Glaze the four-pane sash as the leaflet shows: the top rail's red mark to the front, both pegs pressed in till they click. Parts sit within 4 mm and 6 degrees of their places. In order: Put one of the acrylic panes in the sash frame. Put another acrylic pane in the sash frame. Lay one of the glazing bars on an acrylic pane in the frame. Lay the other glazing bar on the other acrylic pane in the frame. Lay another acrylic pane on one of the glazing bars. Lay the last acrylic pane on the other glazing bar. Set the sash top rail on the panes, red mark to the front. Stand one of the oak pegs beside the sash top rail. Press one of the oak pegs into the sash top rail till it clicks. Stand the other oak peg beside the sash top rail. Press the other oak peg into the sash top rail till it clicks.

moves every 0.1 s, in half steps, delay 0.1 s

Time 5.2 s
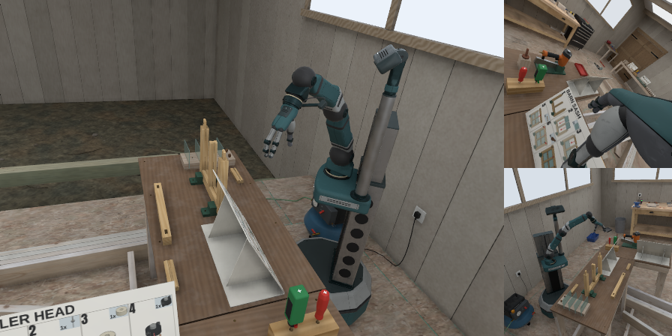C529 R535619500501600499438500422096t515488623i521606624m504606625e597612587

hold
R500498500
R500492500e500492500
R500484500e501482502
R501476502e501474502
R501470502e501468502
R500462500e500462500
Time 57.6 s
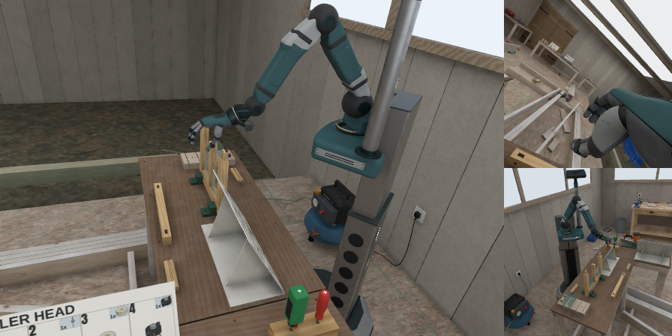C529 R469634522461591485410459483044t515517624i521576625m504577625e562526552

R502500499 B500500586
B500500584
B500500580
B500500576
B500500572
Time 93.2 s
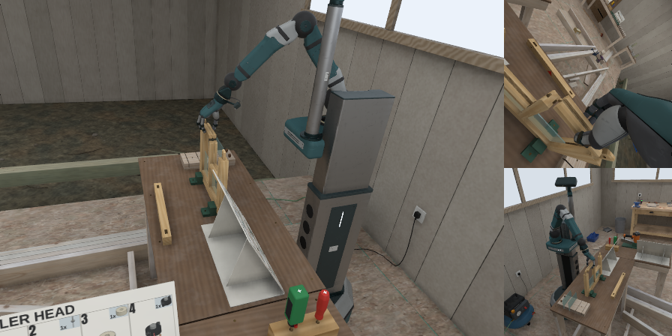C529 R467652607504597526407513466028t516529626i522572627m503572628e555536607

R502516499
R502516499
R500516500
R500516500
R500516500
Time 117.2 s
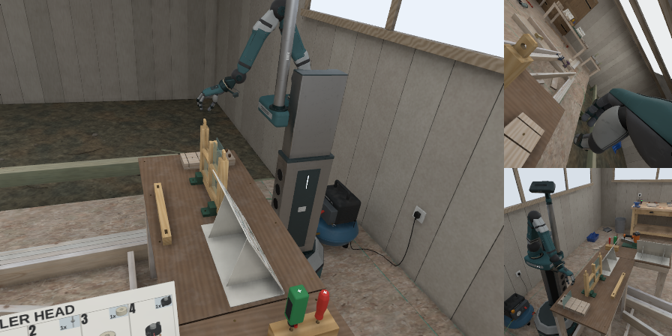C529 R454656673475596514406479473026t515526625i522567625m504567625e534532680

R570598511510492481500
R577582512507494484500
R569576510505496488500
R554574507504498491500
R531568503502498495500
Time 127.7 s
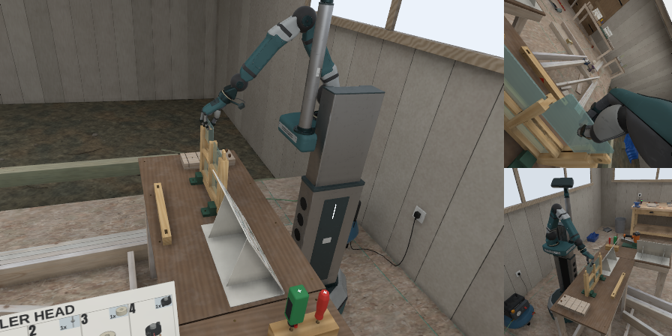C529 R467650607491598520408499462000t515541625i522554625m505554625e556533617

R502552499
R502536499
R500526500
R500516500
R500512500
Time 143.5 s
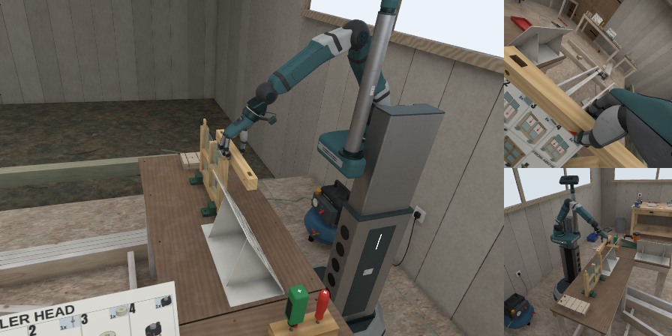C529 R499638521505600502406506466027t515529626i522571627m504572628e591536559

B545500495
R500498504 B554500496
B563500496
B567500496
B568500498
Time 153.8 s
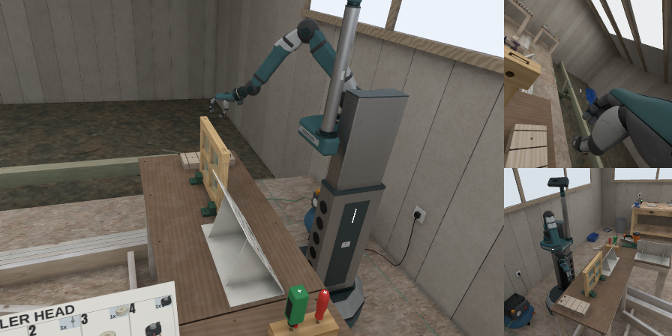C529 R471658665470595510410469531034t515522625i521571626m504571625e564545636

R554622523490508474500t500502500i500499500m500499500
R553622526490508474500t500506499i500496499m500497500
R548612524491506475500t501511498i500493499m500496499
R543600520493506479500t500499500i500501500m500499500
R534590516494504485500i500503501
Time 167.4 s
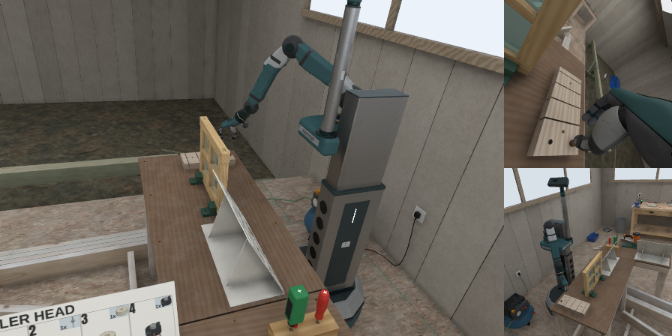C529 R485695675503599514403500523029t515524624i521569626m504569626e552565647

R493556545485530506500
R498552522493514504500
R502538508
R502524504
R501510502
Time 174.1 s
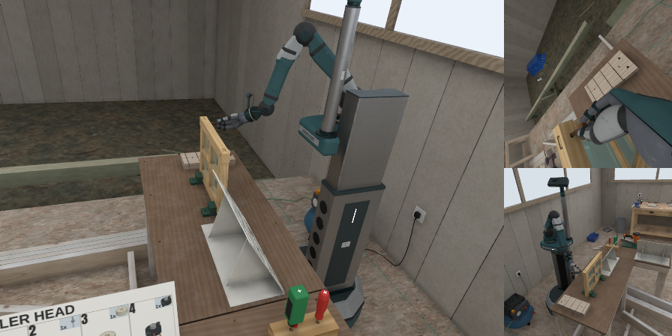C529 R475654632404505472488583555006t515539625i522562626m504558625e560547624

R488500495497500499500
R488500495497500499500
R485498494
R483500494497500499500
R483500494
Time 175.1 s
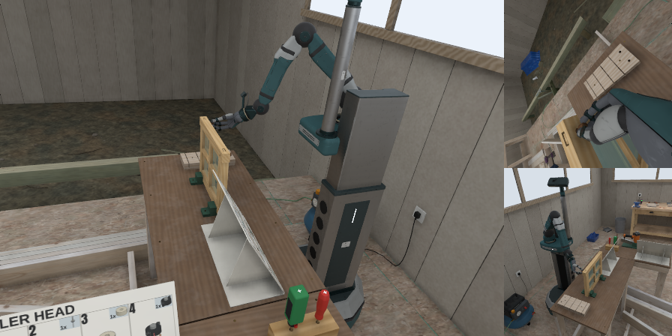C529 R470654630404506472490586551006t515539625i522562626m504558625e559548623

R497500499t498501500i500497500m500497499
Rt499500500i500499500m500499500
R500500500t500498500i500502500m500502500
R504498503503500501500t501497499i500505499m500505500
R506500506507496505500t501490499i500509499m500510500
R508502507515494510500t500490499i499507499m501509500
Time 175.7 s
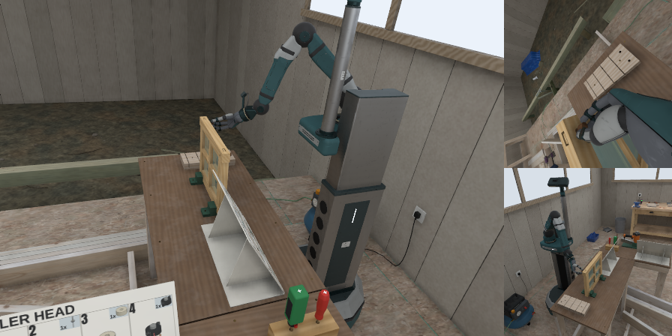C529 R470654630404506472490585551011t515536625i522564626m503560625e559548623

R508504507521490513500t500493500i499501500m501504500
R510502506525490516500t500498500i499497500m500499500
R510502506521492513500i500496500m500498500
R507502505515496510500
R504502503507498505500
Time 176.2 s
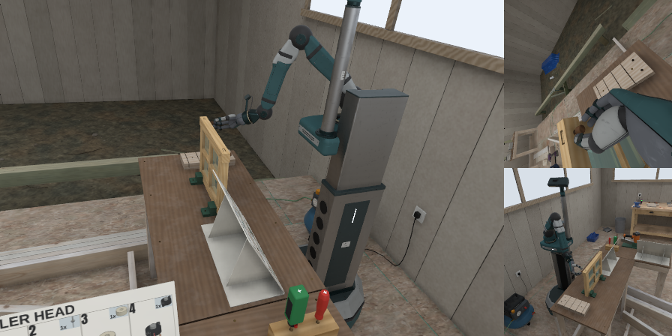C529 R472655631406501466478575563025t515527624i521567626m504567625e556551625

hold
hold
Rt500505500i500495500m500495500
hold
Ri500495500m500495500
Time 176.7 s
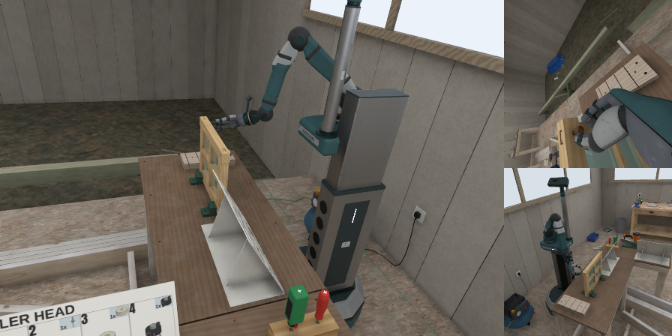C529 R472655632406500465475571566019t515529624i521564626m504564625e555552625

R499498498497500499500t500504500i500494500m500495500
R494498497t500504500i500495500m500495500
R488500495497500499500t500504500i500494500m500495500
R485502494497500499500t500505500i500494500m500494500
R485500494496500497500t500505500i500494500m500494500
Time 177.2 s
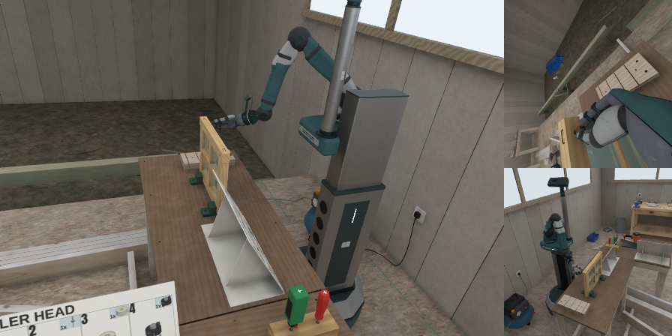C529 R471655631406500465476572565005t515535624i521555626m504556625e555552625

R482498492497500499500t500504499i500498499m500500499
R478498489497500499500t501508497i499497498m500500499
R473500488497500499500t501510497i499496498m500497499
R475500488497500499500t501510498i499495498m500495499
R481498490i500496498
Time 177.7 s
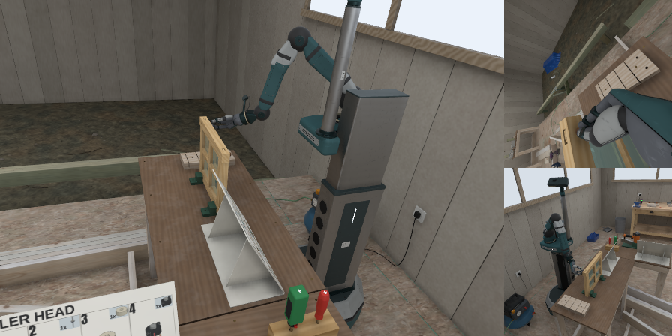C529 R468655630406500465477575562000t515538624i521550625m504554626e555553624

hold
hold
Rt500509497i500496498m501495498
R487500493i500498499
R505500502t500501498i500506501m500502499
R528498510504502500500t499486500i501520502m500512500
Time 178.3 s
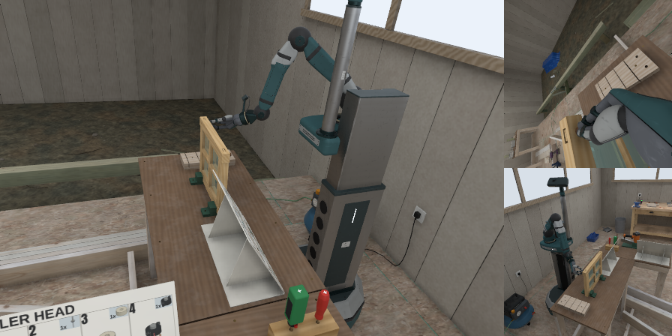C529 R468655630406500465477575562000t516539624i522549625m504555626e555553624

R555496520511500499500t500477501i501530502m500523500
R571492529521498497500t500477501i500523500m500519500
R566484528540488494500i499514498m500514499
R551478522559480490500
R542474518568474487500
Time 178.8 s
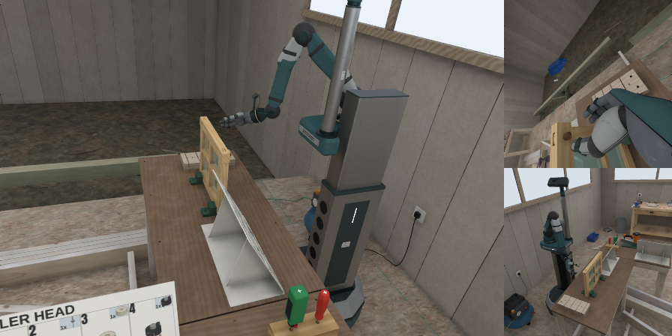C529 R482653635408511462476561576047t515516625i521577626m504577625e559548627

R542472518568474487500
R538474515563474486500
R532478512555478488500
R523482508543482490500
R517488506532486492500
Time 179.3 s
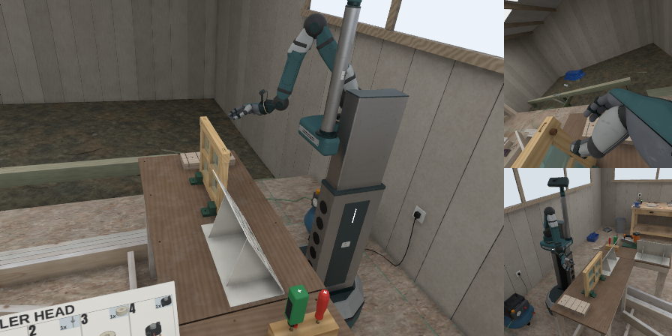C529 R492648639420543458462517591050t515515625i521579626m504579625e570539629

R512492505520492496500
R508496502512494498500
R504498500
hold
hold
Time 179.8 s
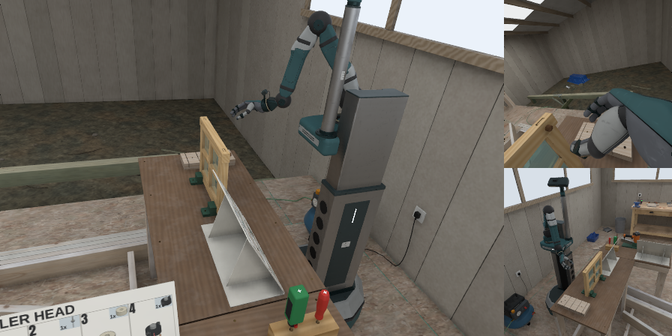C529 R495647640424552460457506590050t515515625i521579626m504579625e574536629

hold
R500500500500500500500
hold
hold
hold
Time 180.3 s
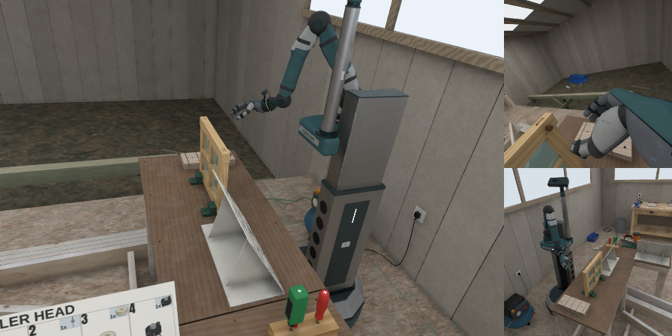C529 R495647640424552460457506590050t515515625i521579626m504579625e574536629

hold
hold
hold
hold
hold
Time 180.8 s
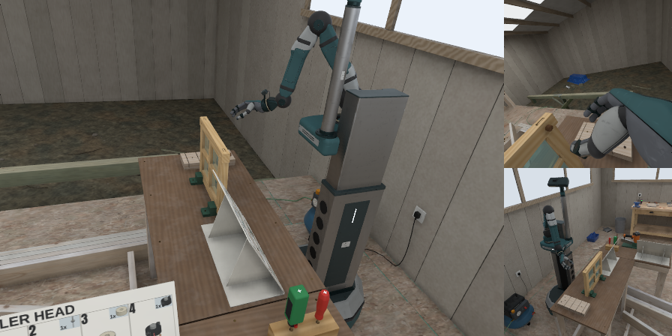C529 R495647640424552460457506590050t515515625i521579626m504579625e574536629

done
